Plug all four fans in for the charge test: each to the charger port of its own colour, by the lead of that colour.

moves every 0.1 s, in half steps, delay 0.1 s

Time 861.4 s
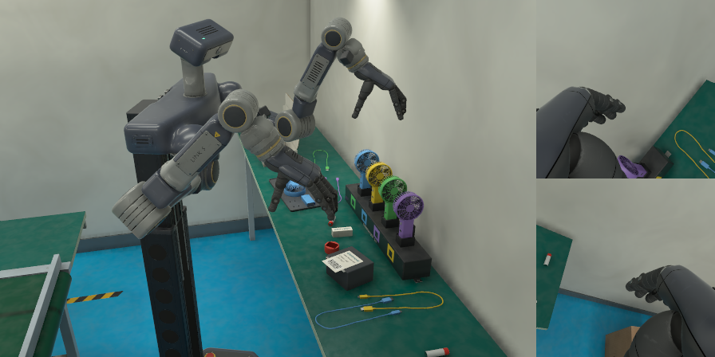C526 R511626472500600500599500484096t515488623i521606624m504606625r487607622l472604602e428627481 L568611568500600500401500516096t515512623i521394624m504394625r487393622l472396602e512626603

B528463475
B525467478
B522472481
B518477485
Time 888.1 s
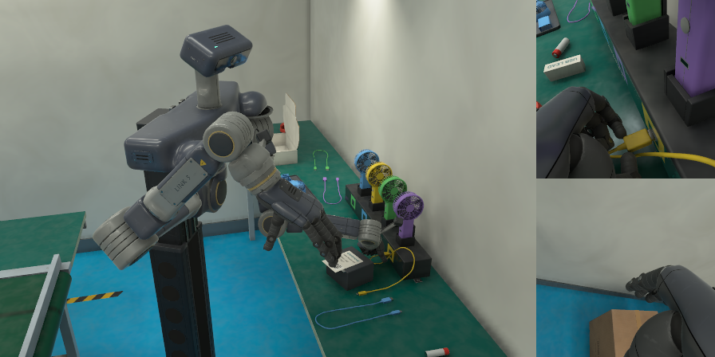C526 R509626438500600500596500474096t515488623i521606624m504606625r487607622l472604602e428627453 L588758622540591508519500402006t517469606i518439608m506457574r490460566l478461559e495708604

Lt500501500i500501500
Lt501496497i501505497m500500498r500500498l500500499
L499500502t502490495i502509494m500500497r500500497l501500497
Lt502486493i503512492m500500497
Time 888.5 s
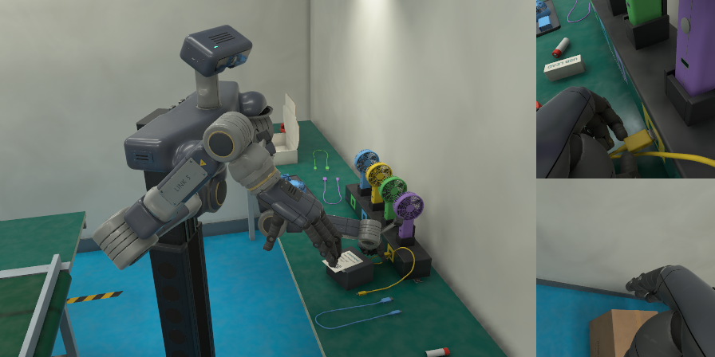C526 R509626438500600500596500474096t515488623i521606624m504606625r487607622l472604602e428627453 L588758622540591508519500402006t517469606i518441608m506457574r490460566l478461559e495708604

Lt502488494m500500497r500500497l501499497
Lt501486493i502514492m500500497r500500497l501500497
Lm500500497l500500498
Lm500500497r500500497l500500498
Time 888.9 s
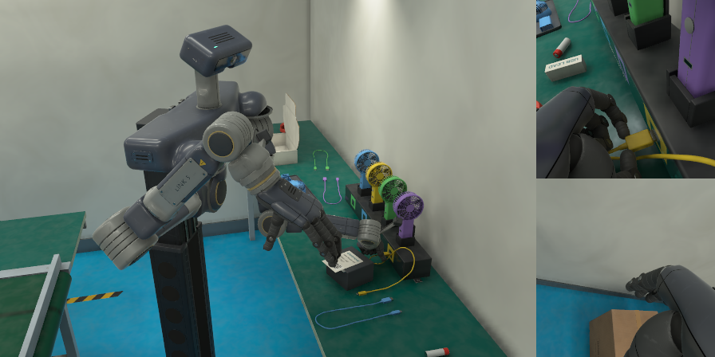C526 R509626438500600500596500474096t515488623i521606624m504606625r487607622l472604602e428627453 L588758622540591508520500402004t518467606i521440608m506457570r491460562l479460555e495709604

Lt502489494i501513493m500500497l500500498
Lt502488494i502513493m500500497r500500497l500499498
Lt502486493i503514492m500500497r499499498l500499498
hold
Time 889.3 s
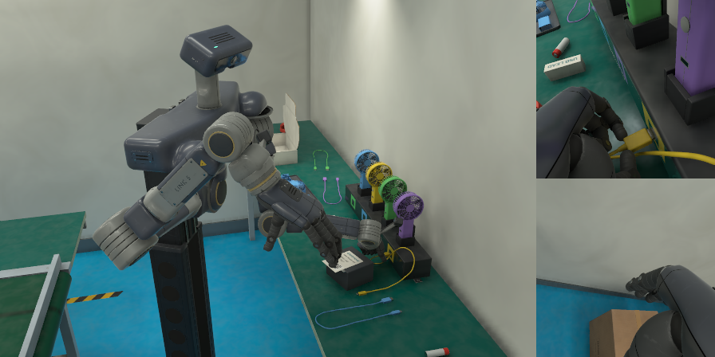C526 R509626438500600500596500473096t515488623i521606624m504606625r487607622l472604602e428627453 L588758622540591508519500402004t517468607i518441608m506457566r491460559l479460553e495709604

Lm500499498r500499499l500499499
Lr500499499
L501500504
L505500503
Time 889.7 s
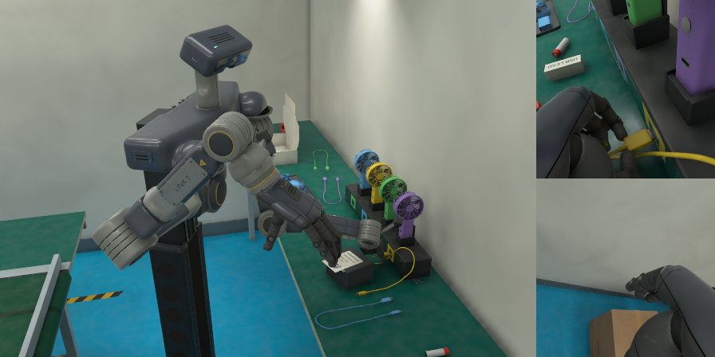C526 R509626438500600500596500474096t515488623i521606624m504606625r487607622l472604602e428627453 L588758622540591508519500402004t517468607i518441608m506456563r490459557l478459552e495709604

L507500504m500499499r500499499l500499499
L510500506
L512500505
L514500504
